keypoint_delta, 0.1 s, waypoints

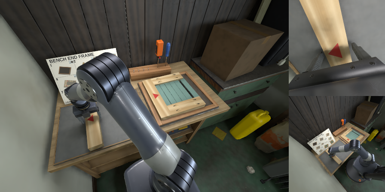R -307 631 379, 0 100 0, 93 0 37, 87. Base. Head -20 49. Camera 679, 0 75 66, 100 0 0

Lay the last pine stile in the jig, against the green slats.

R500503501 B500500501 E504495
